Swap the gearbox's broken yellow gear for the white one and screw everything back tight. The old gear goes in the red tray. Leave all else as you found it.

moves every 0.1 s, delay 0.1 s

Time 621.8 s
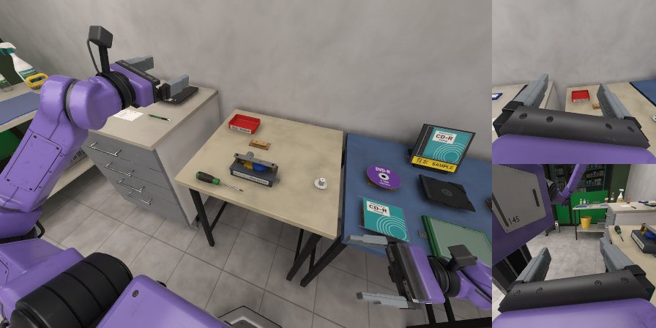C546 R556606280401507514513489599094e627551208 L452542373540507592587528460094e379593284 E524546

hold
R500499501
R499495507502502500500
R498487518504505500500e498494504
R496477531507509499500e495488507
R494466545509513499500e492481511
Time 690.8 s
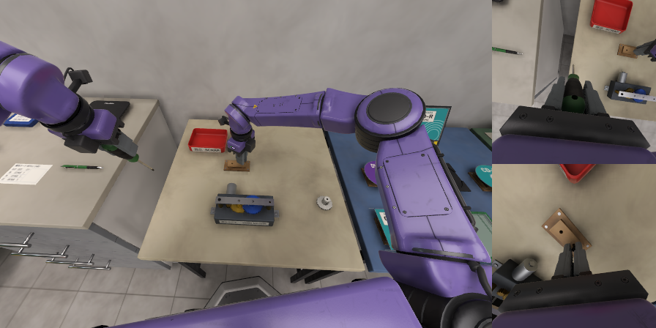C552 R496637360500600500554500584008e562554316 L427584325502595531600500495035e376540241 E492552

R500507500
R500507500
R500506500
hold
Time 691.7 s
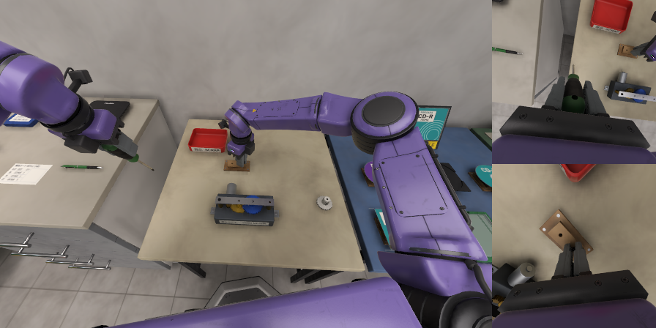C552 R496640360500600500554500584012e561556316 L427584325502595531600500495035e376540241 E492552

hold
hold
R501496500
R501491500
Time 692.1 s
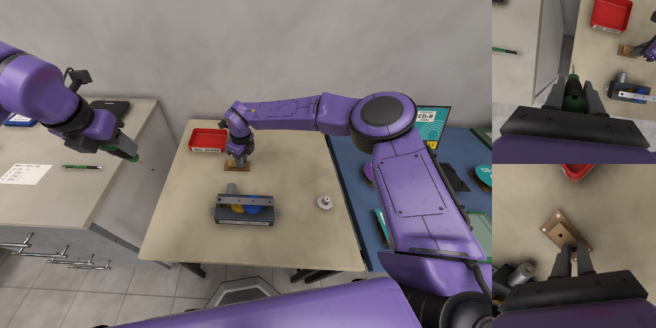C552 R496640360500600500554500584016e561556316 L427584325502595531600500495035e376540241 E492552

R498481493
R492471481
R485464466
R480463453
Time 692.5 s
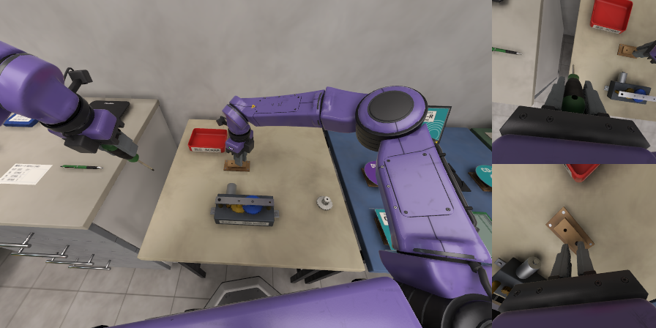C552 R494634357500600500554500584016e562553315 L427584325502595531600500495035e376540241 E492552

R477465445e500470488
R475466441e497471487
R476468441499504500500e494473487
R477470443499512500500
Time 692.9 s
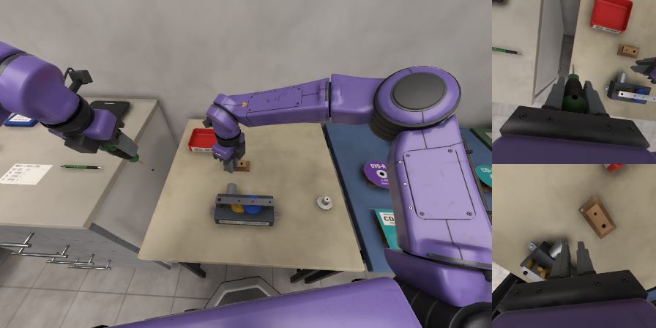C552 R487623340500600500554499584016e562543312 L427584325502595531600500495035e376540241 E492552

R481476451499526500500
R488485465500544500500
R494493476499558500500
R498497485500566500500
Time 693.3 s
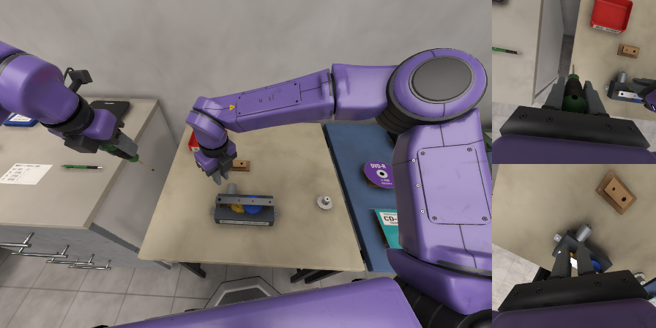C552 R481615324500600500583500556016e560536308 L427584325502595531600500495035e376540241 E492552

R499499488499568500500
R499499489500569500500
R499500488500570500500e498491494
R500500488500570500500
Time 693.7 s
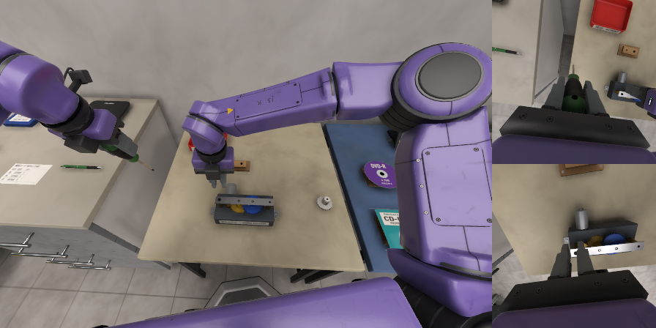C552 R481615320500600500600500492016e560535307 L427584325502595531600500495035e376540241 E492552

R500500489500570500500
R500499489500570500500
R500499489500570500500
R499499488500570500500
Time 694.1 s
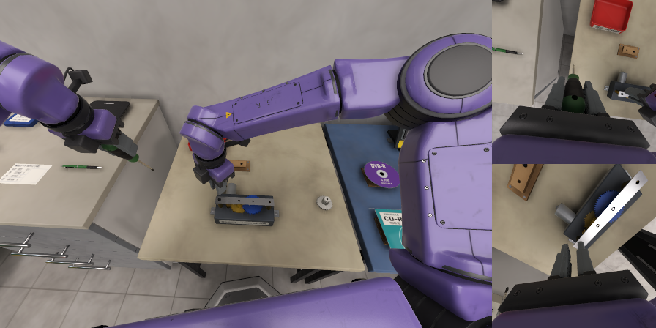C552 R481615317500600500565500424016e559532305 L427584325502595531600500495035e376540241 E492552

R500503489500563500500
R500510491500551500500
R500513494500535500500e494498498
R500511497500519500500
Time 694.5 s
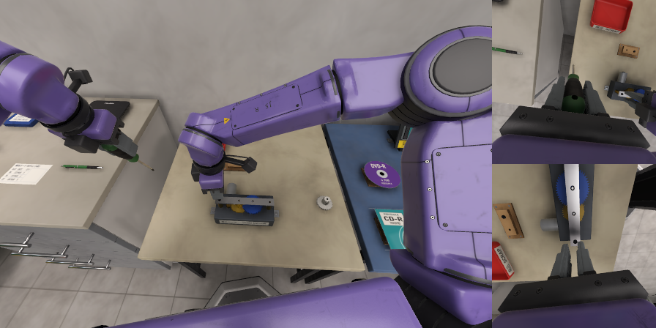C552 R481616313500600500503500400016e558530303 L427584325502595531600500495035e376540241 E492552

hold
hold
hold
hold
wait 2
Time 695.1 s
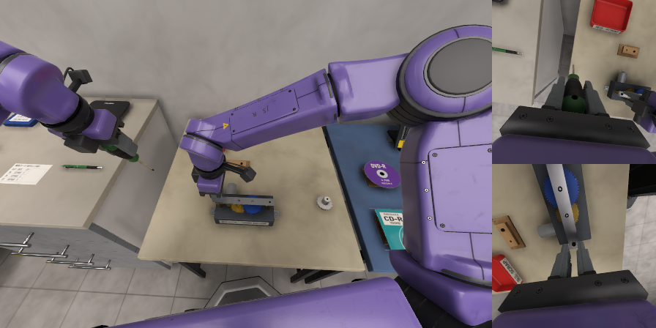C552 R481618313500600500492500400016e557529303 L427584325502595531600500495035e376540241 E492552

R501504500500504500500
R501508500500507500500
R501513500500508500500
R501515500500506500500
R501512500
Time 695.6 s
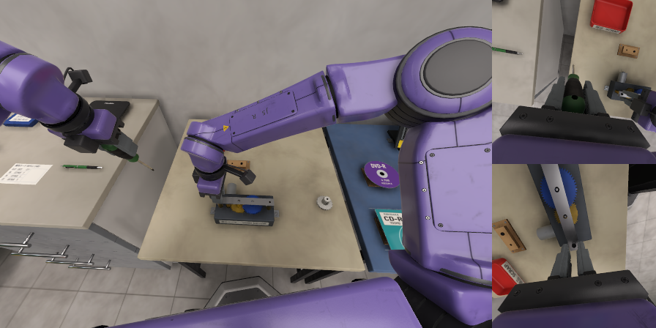C552 R481621313500600500485500401016e556530304 L427584325502595531600500495035e376540241 E492552

R500507500500498500491
R500502500500478500500
R500500500500455500500
R500500500500437500500
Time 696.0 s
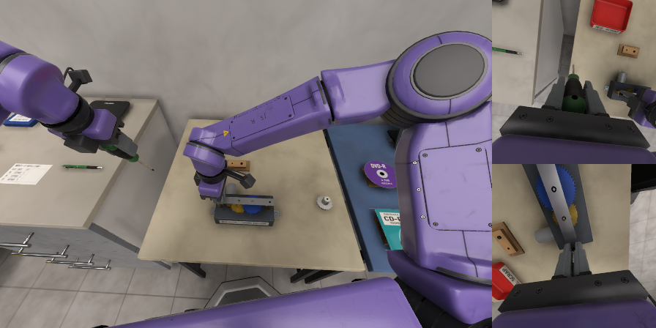C552 R481623313500600500489500401008e556531304 L427584325502595531600500495035e376540241 E492552

R500500500500429500500
R500500500500427500500
R500500499500426500500e503505504
R500500499499426500500
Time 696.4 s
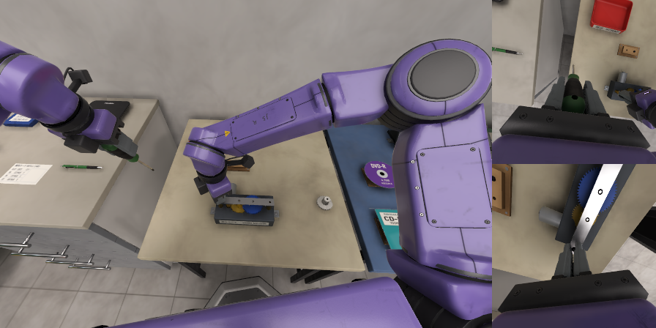C552 R481623313500600500558500419008e557534306 L427584325502595531600500495035e376540241 E492552

R500500499499426500500
R501500499500427500500
R501500499500426500500
R501500499500426500500
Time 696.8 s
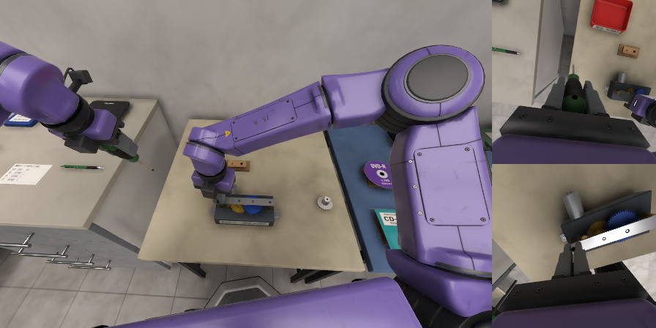C552 R481623313500600500600500498008e558536308 L427584325502595531600500495035e376540241 E492552

R501500499500426500500
R501500499499427500500e500502501
R501500499500427500500
R501500499500426500500
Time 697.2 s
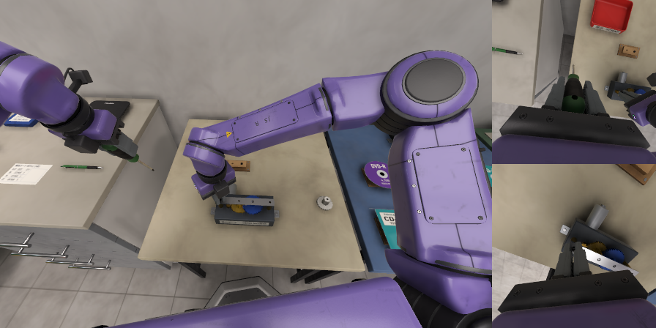C552 R481623313500600500576500565008e559537308 L427584325502595531600500495035e376540241 E492552

R501500499500426500500
R501500500500426500500
R501500500500426500500
R501500500500426500500
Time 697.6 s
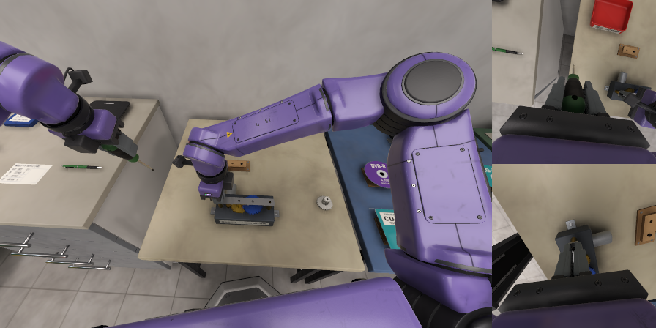C552 R481623313500600500503500600008e559538309 L427584325502595531600500495035e376540241 E492552

R501500500500426499500
R501500500500427499500
R500500500500427500500
R500500499500426500500e500500500
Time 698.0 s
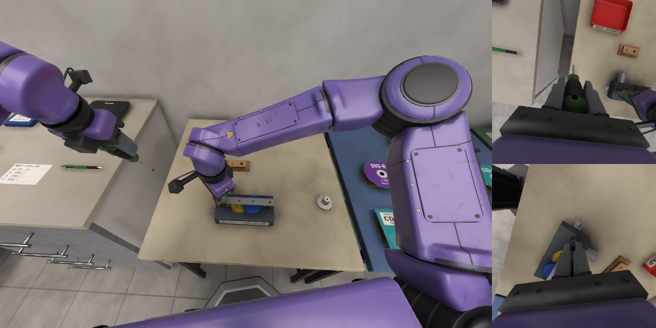C552 R481623313500600500429500570008e560539309 L427584325502595531600500495035e376540241 E492552

R500500499500426500500
R501500499500426500500
R501500499500426499500
R501500499500426499500
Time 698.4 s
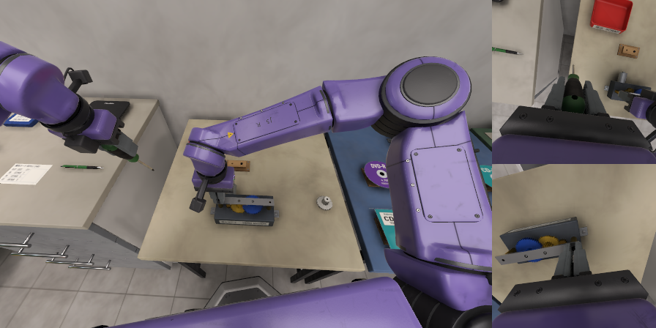C552 R481623313500600501401500485008e560540310 L427584325502595531600500495035e376540241 E492552

R501500499500430499500
R501500499500449500500
hold
hold
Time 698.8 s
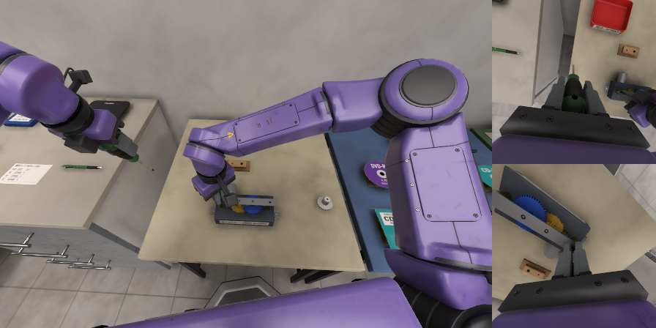C552 R481623313500600501432500427008e560540310 L427584325502595531600500495035e376540241 E492552

hold
hold
hold
R501500500499523499508
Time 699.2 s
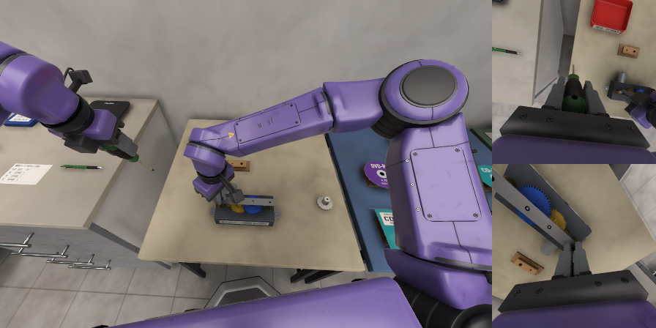C552 R481623313499600501439500421008e561541310 L427584325502595531600500495035e376540241 E492552

R501500500499546499500
R501500500499565500500e498497498
R500500500500572500500
R500500500500574500500
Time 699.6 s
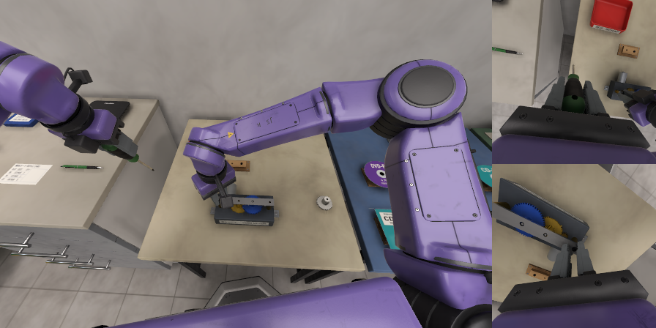C552 R481623313500600500409500458016e560540310 L427584325502595531600500495035e376540241 E492552

R500500500500574500500
R500500500500574500500
R500500500500574500500
R500500500500574500500
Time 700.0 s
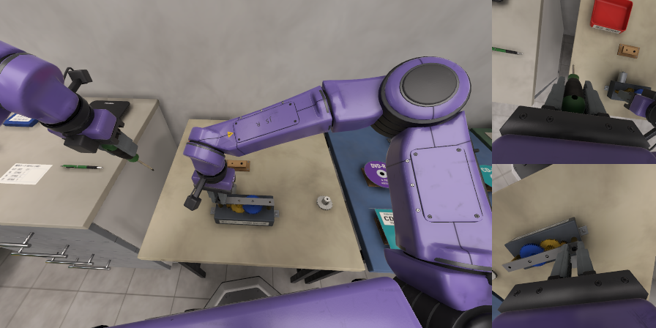C552 R481623313500600500408500539016e560540310 L427584325502595531600500495035e376540241 E492552

R500500500500573500500e498496498
R500500500500573500500
R500500500500573500500
R500500500500574500500
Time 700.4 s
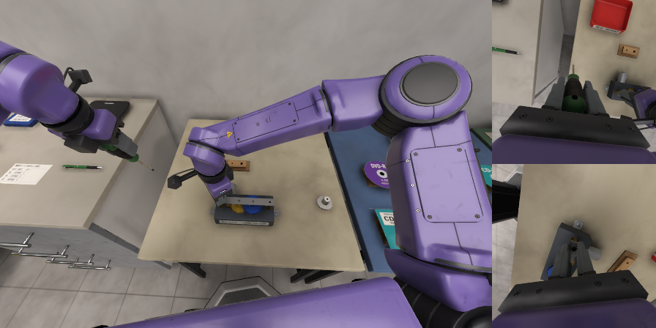C552 R481623313500600500456500590016e559539309 L427584325502595531600500495035e376540241 E492552

R500500500500574500500
R500500500500574500500
R500500499500574500500e497495497
R500500499500574500500
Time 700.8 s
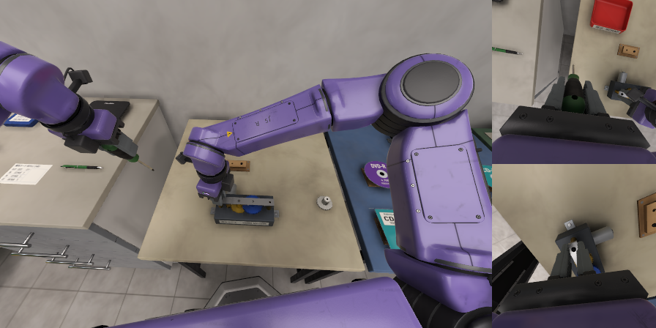C552 R481623313500600500537500593016e559538309 L427584325502595531600500495035e376540241 E492552

R500500499500574500500
R500500500500574500500
R500500500500574499500
R500500500500573499500
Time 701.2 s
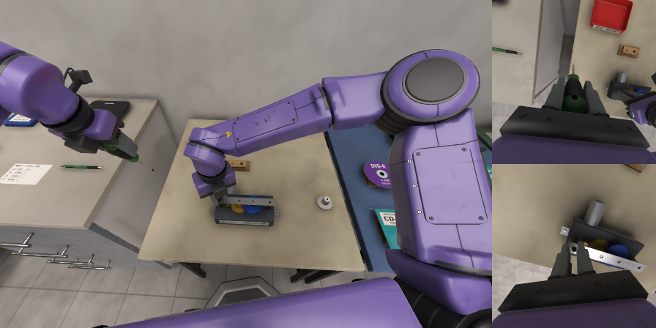C552 R481623313500600500593501536016e559537308 L427584325502595531600500495035e376540241 E492552

R500500500500573499500e496493495
R500500500500573500500
R500500500500574500500
R501499500500574500500
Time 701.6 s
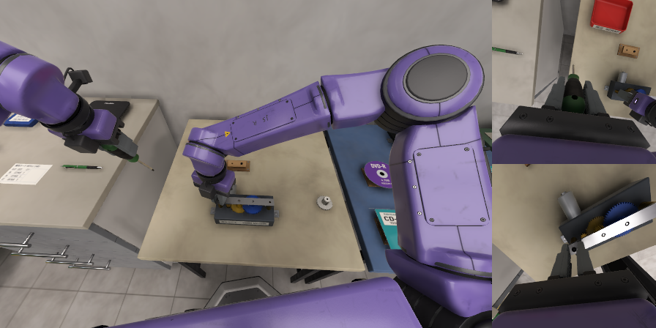C552 R481623313500600500585500447016e557534307 L427584325502595531600500495035e376540241 E492552

R501500500500574500500
R500500500500574500500
R500500500500570500500
R500500500500551500500e495493495
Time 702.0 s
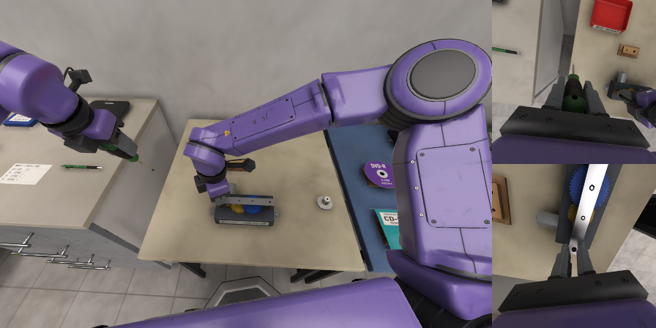C552 R481623313500600500518500402016e556533305 L427584325502595531600500495035e376540241 E492552

R500500500500525500492
R500500500500488500500
R500499499500458500500
R500499500500437500500
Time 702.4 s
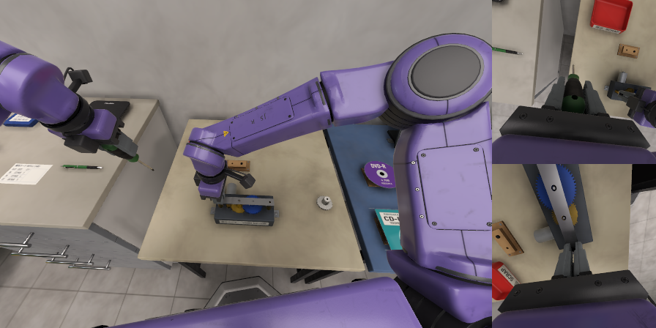C552 R481623313500600500489500401008e556532305 L427584325502595531600500495035e376540241 E492552

R500499500500429500500
R500499500500427500497
R500499500500427500506
R500499500500426500500
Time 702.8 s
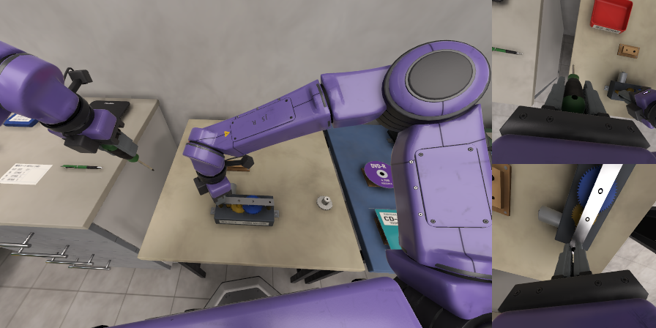C552 R481623313500600500558500419008e557534306 L427584325502595531600500495035e376540241 E492552

R500499500500426500500e503503502
R500499500500426501500
R500499500500426501500
R500499500500426501500
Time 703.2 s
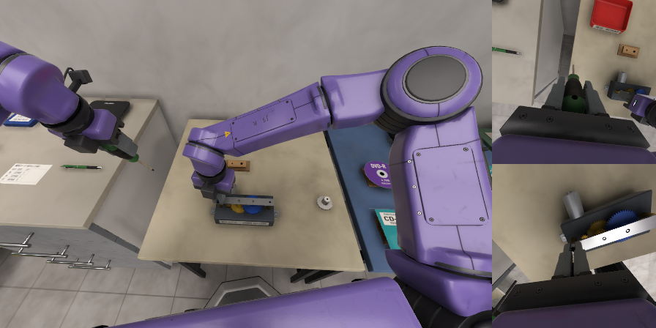C552 R481623313500600500600500498008e558536308 L427584325502595531600500495035e376540241 E492552

R500499500500426500500
R500499500500427500500
R500499500500427500500
R500499500500426501500e501501501
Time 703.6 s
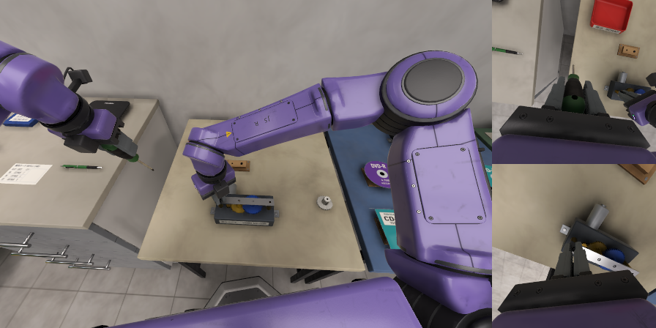C552 R481623313500600500569500572008e559538309 L427584325502595531600500495035e376540241 E492552

R500499500500426501500
R500499500500426500500
R500499500500426500500
R500499500500426500500
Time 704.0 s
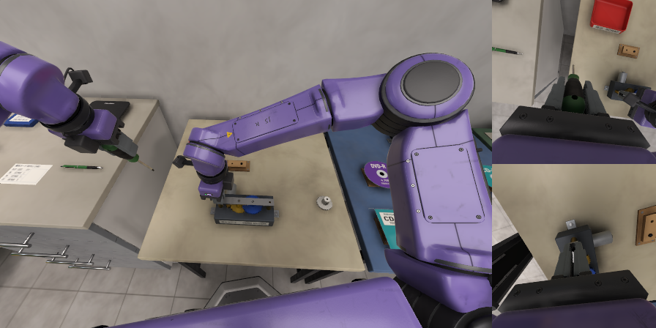C552 R481623313500600500503500600008e559538309 L427584325502595531600500495035e376540241 E492552

R500499500500426500500
R500499500500427500500
R500499500500427500500
R500499500500427500500
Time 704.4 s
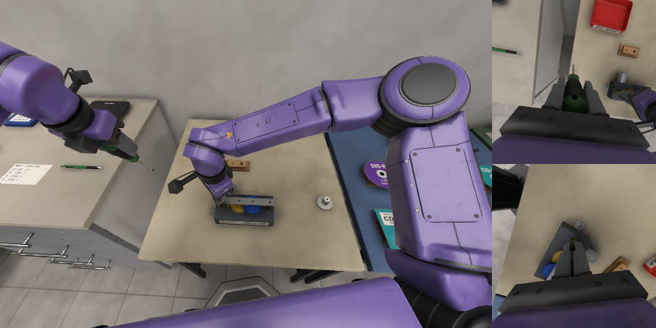C552 R481623313500600500429500570008e559540310 L427584325502595531600500495035e376540241 E492552

R500499500500426500500
R500499500500426500500e501500500
R500499500500426500500
R500499500500426500500
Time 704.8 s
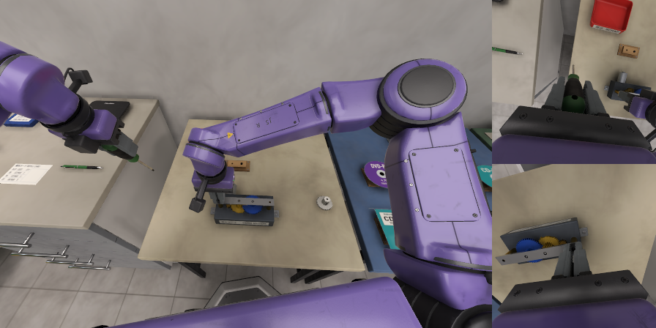C552 R481623313500600500400500495008e560540310 L427584325502595531600500495035e376540241 E492552

R500499500500430500500
R500499500500449500500
hold
R500499500500489500500
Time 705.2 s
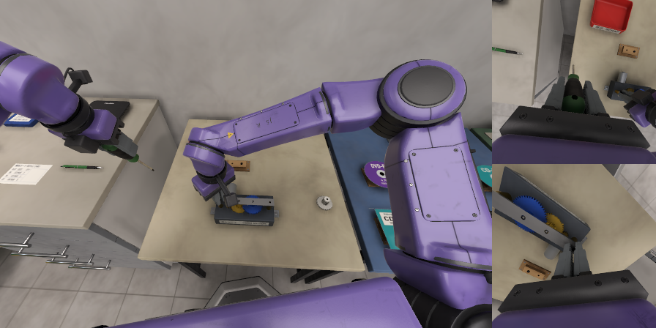C552 R481623313500600500435500424008e560541310 L427584325502595531600500495035e376540241 E492552

hold
hold
hold
R500499500500523500510
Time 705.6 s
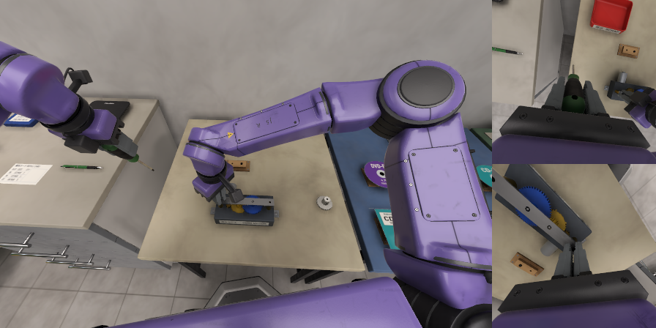C552 R481623313500600500439500421008e560541310 L427584325502595531600500495035e376540241 E492552

R500499500500546500508e499497498
R500499500500565500500
R500500500500571500500
R500500500500573500500
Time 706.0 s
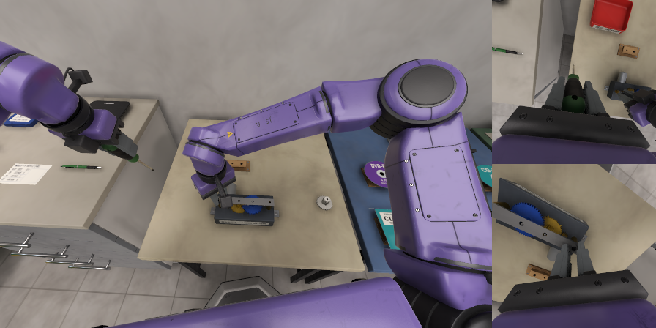C552 R481623313500600500414500449016e560540310 L427584325502595531600500495035e376540241 E492552

R500500500500574500500
R501500499500574500500
R501500499500574500500e499496498
R501500499500574500500
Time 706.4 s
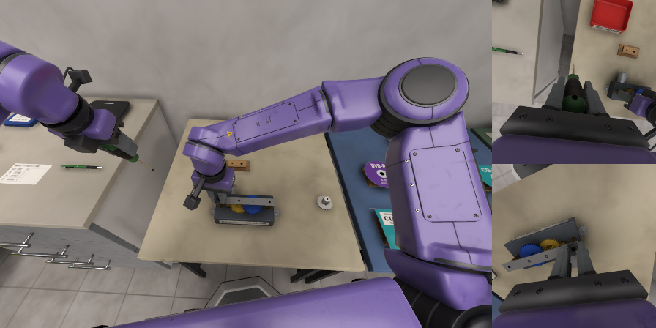C552 R481623313500600500404500529016e560540310 L427584325502595531600500495035e376540241 E492552

R500500500500574500500
R500500500500574500500
R500500500500573500500
R500500500500573500500
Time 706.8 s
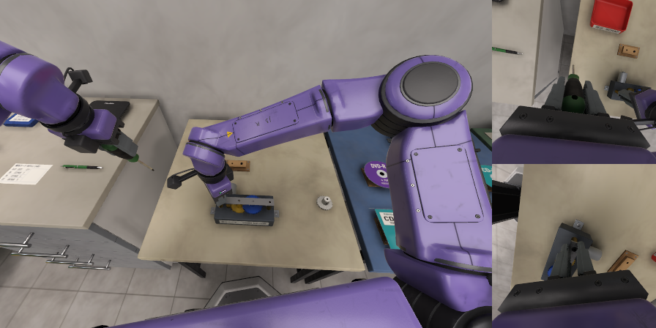C552 R481623313500600500457500590016e559539309 L427584325502595531600500495035e376540241 E492552

R500500500500573500500e498495497
R500500500500574500500
R500499500500574500500
R500499500500574500500
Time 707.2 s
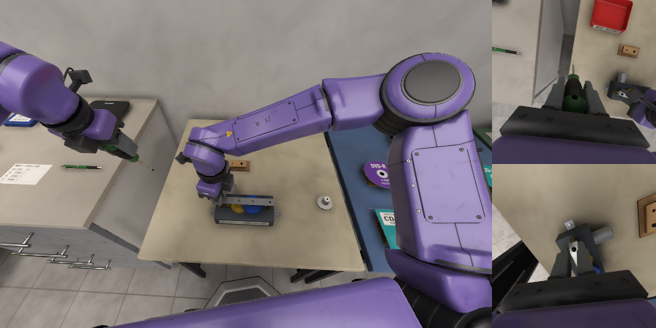C552 R481623313500600500546500589016e559537308 L427584325502595531600500495035e376540241 E492552

R500500500500574500500
R500500500500574500500
R500500500500574499500
R500500500500574499500
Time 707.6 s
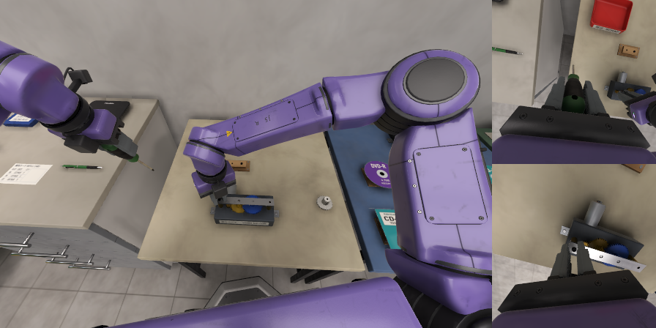C552 R480623313499600500597501526016e558537308 L427584325502595531600500495035e376540241 E492552

R501500500500574499500e496493496
R501500500500573500500
R501500499500573500500
R500500499500573500500
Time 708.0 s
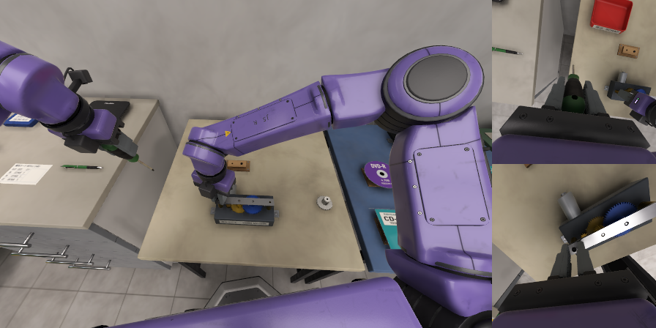C552 R481623313500600500589500455016e558535307 L427584325502595531600500495035e376540241 E492552

R500500500500574500500
R500500500500574500500e495492494
R500499500500570500500
R500499500500551500500
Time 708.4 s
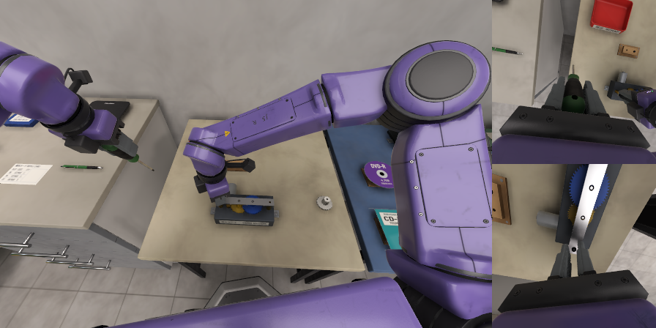C552 R481623313500600500528500404016e557534306 L427584325502595531600500495035e376540241 E492552

R500499500500525500491
R500500500500488500500
R500500500500458500500
R500500500500438500500
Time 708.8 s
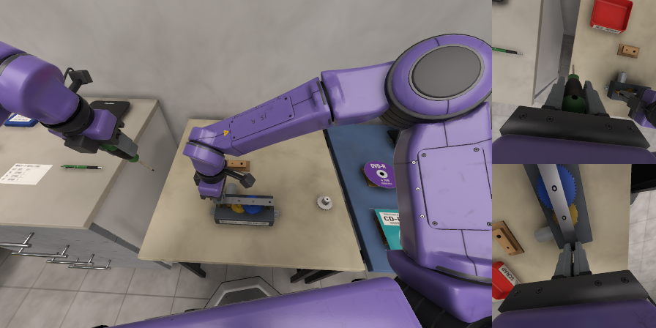C552 R481623313500600500489500401008e556532305 L427584325502595531600500495035e376540241 E492552

R500500500500429500500
R500500500500427500500
R500500500500426500500
R500500500500426500500e503504503
